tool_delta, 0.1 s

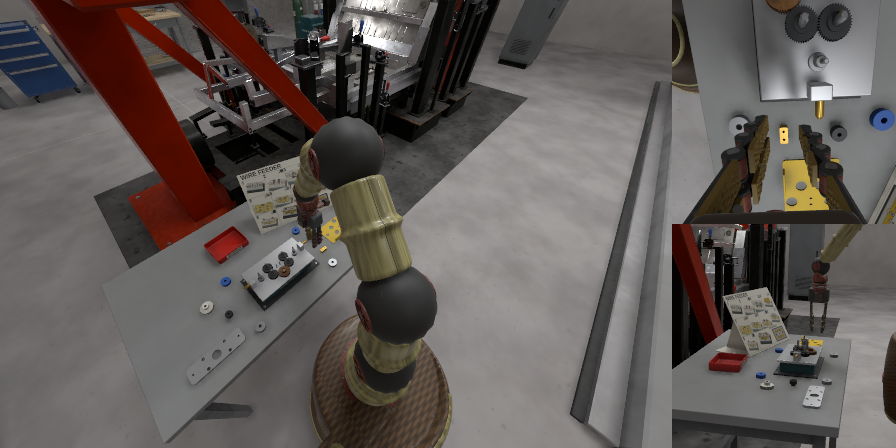R -94 782 560, 1 100 1, -71 0 70, 33. Base. Camera 924, 0 77 63, 100 0 0

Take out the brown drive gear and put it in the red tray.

R568502489500501500500 B500500500
